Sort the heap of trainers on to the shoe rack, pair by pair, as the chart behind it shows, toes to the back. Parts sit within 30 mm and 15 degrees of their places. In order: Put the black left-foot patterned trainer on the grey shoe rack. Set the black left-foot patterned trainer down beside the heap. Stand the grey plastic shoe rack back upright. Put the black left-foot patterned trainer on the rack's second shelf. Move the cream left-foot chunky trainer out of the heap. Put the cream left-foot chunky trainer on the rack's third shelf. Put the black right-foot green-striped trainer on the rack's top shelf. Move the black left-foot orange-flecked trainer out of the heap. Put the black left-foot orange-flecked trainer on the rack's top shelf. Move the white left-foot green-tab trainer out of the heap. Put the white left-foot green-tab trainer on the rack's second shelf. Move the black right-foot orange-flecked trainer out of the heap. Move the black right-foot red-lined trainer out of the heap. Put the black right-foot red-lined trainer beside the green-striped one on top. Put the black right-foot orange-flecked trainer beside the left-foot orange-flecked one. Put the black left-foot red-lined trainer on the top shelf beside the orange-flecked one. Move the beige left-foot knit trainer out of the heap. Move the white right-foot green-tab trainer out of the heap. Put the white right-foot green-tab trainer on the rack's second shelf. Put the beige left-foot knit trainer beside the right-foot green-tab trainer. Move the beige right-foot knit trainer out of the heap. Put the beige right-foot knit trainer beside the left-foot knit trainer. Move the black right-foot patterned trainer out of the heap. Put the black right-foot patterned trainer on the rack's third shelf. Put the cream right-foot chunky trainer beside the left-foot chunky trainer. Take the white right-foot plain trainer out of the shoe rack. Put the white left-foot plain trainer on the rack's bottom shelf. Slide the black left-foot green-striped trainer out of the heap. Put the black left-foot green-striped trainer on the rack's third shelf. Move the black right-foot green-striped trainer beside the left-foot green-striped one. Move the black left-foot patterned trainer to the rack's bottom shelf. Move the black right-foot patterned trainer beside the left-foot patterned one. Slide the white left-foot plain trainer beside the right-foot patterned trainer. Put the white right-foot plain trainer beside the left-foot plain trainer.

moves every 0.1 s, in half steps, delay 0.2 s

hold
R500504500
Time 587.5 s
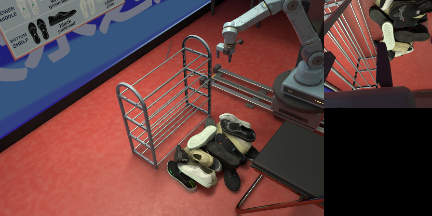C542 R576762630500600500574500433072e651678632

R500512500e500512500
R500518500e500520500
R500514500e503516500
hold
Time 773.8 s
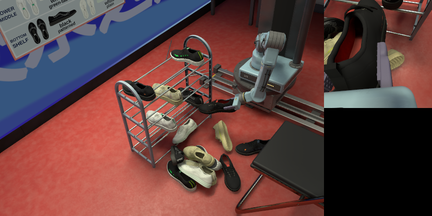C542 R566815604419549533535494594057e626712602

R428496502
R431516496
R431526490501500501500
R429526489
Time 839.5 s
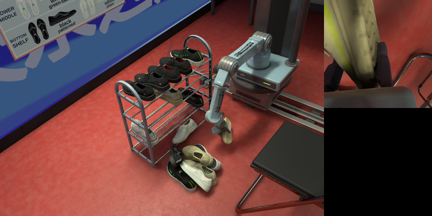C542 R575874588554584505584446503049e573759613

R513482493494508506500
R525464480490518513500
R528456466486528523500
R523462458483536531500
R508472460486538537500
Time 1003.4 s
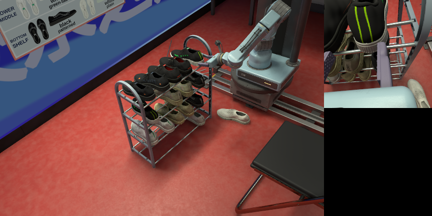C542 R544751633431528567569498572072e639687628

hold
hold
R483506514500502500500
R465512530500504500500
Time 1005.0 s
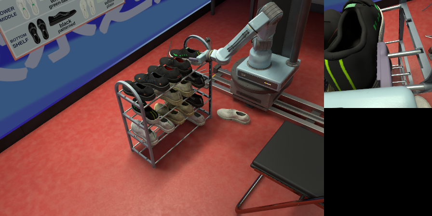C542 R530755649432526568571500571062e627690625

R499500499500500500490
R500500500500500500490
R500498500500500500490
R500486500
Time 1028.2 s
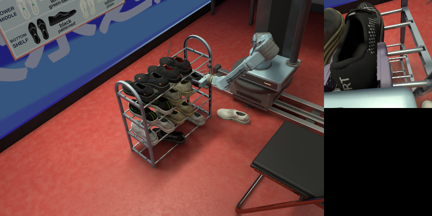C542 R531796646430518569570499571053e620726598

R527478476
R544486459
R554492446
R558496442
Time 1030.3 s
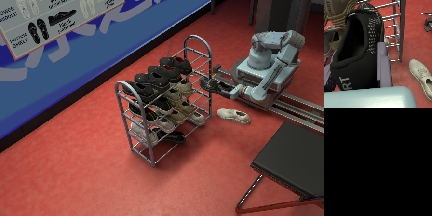C542 R572790605430518569570500571053e652719600

R527568465514488508500
R524594459517482508500
R514612460520478508500
R503616466516478507500
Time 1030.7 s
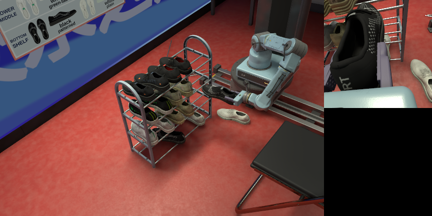C542 R577804598424508564564496577053e658736594

R490622473513478504500
R480622480508478500500
R472624486504482499500
R463624492500484497500
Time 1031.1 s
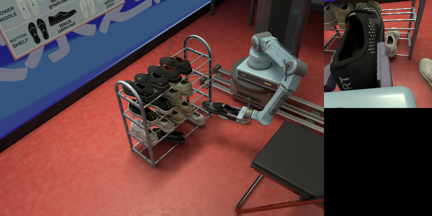C542 R576827593415501553552490585053e660756589

R456620499496488496500
R453616504493490496500
R448614510492492497500
R445604518492494497500
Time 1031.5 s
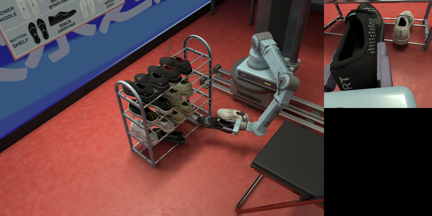C542 R567857592410504542542490590053e651784588

R441572528494494497500
R441538537496494499500
R441516543497492500500
R441508545499492501500
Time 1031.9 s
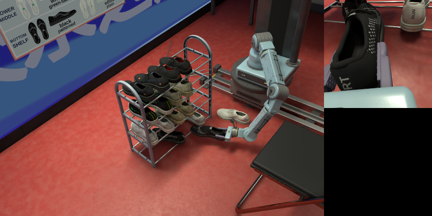C542 R554873597408508538537493593053e641799591

R441504545500490500500
R439504547501490501500
R446504543500492503500
R453504535499494501500
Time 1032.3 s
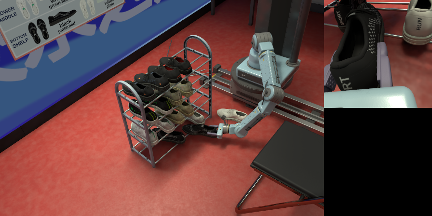C542 R541875607405509531531493595053e636803593

R475502520
R493498507
hold
R500498500
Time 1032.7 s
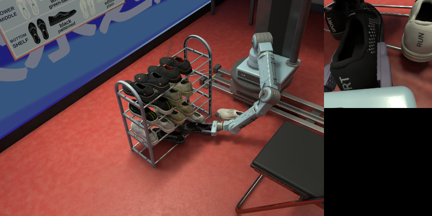C542 R535876612405509528528494596053e633806594

R499500499
R489500492
R480498483
R475498480500498503500
R476500479
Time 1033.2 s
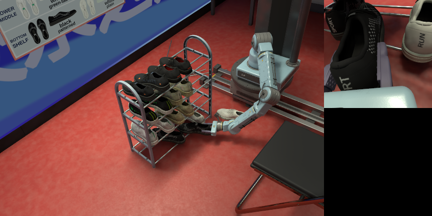C542 R533876611405509529528494596053e631806594

R475500480500498500500
R475498477
R476498479500498500500
R475500480
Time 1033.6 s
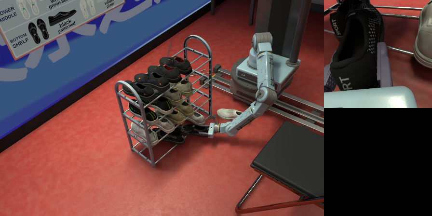C542 R528876607404509527527494596053e626806595

R475500480
R475498480499498501500
R476498479499496501500
R475500477
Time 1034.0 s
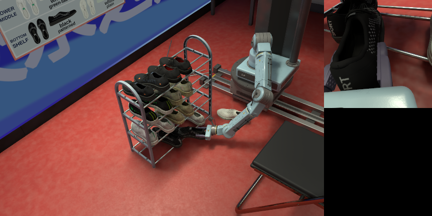C542 R523876603404509527527494596053e622807596

R475500480
R477500480
R484500487
hold
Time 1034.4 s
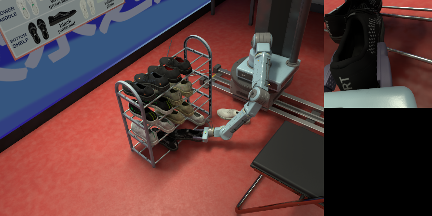C542 R517876598404509526525494597053e616808598

hold
hold
R489498492500498500500
R475498483500496500500
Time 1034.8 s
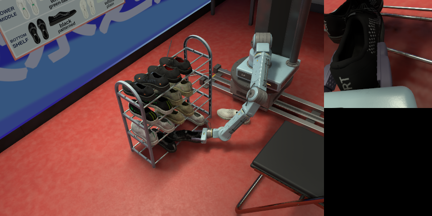C542 R516876597404509525525494597053e616808598

R467498479
R469500477499496501500
R469500477499496501500
R470500479
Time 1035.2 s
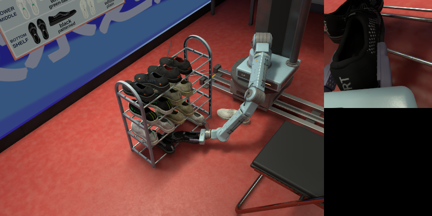C542 R511876593403509524523494597053e610810600

R470500479500496500500
R472500480
R482500487
hold
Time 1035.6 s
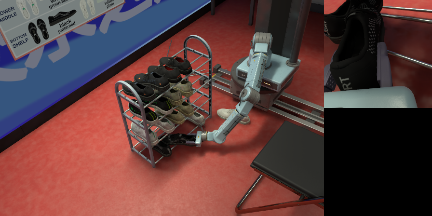C542 R504876589403509522521494598053e604812604

hold
hold
R489498492500498500500
R476498484500496500500
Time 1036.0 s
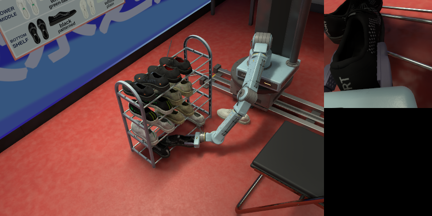C542 R503876588403509521521494598053e603813605

R470500482499496501500
R472500483
R473500484499498501500
R473500484500496500500
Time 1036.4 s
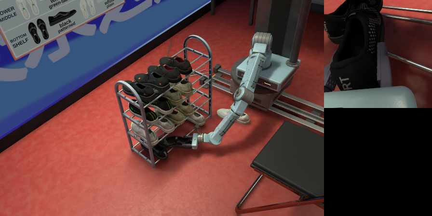C542 R498876584402509520519495598053e597816609

R483500492
R494500497
hold
hold
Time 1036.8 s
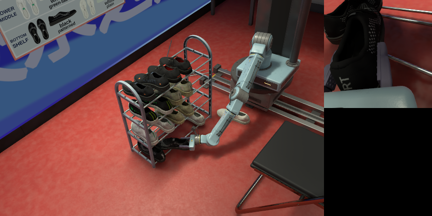C542 R494876582402509518518494598053e592819614

R496496518499500501500
R493494538499502501500
R487490547504504504500
R482488547508506506500
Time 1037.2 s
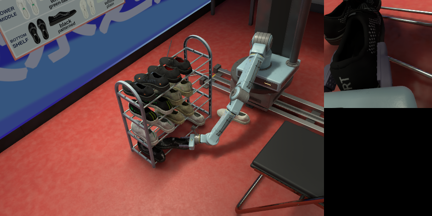C542 R493875586402509519518495598053e594816611

R472486545511506508500
R466486542516506510500
R468492538517504508500
R472498531514504506500
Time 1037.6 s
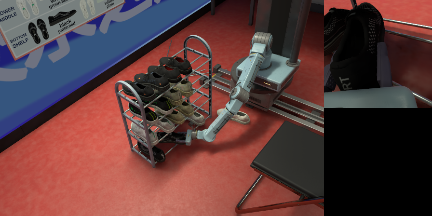C542 R488873596403503523523487597053e591817614

R483510517
R494520508501500499519
R501516501500500497500
R500506500
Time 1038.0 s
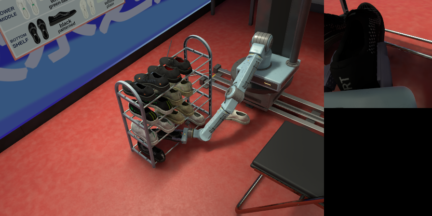C542 R484875600403500525525481595054e586821620

hold
hold
hold
hold
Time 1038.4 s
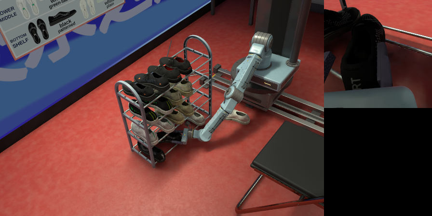C542 R484875600403501525525481595072e585822621

hold
R500502500
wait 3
R508504500499492499500
R518506501500484497500
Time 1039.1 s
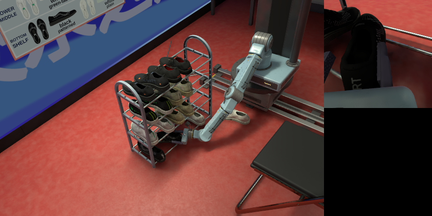C542 R484876600403501525525481595072e585822622

R525508500500478497500e547480453
R524510499500476497500
R525512497500476494500
R525514497500474494500e540500477
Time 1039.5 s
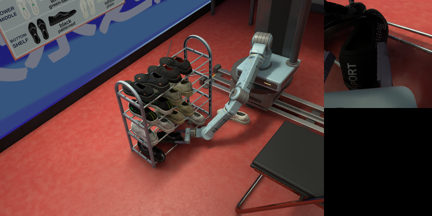C542 R488877600401502513512481597072e592819614

R525512497499474496500e531500483
R525514497499476496500e525502489
R517512491500480497500e516502496
R507510484500484497500e503502500
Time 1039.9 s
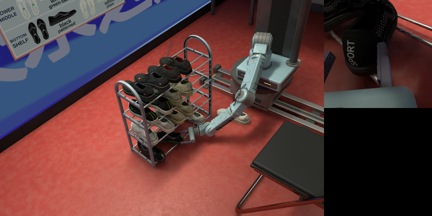C542 R494880599401506492491481598072e602819609

R494504477500490497500e486494503
R486502472e469488509
R480500469e459486513
R480500469e463492514
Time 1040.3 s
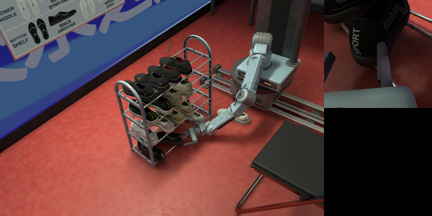C542 R494882595402508484483481597072e600818609

R479498468
R479500470
R486502480
hold
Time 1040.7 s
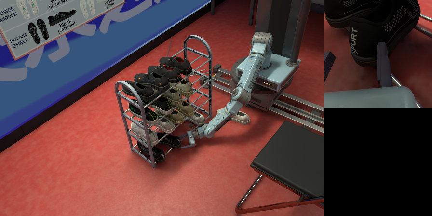C542 R490881588402508484483481597072e593818613

hold
hold
R486500492
R475500483
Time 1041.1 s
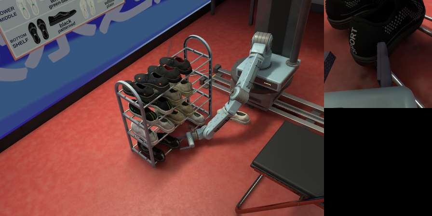C542 R489882587402508484483482597072e592818614

R467502482
R470504482
R482502490
hold
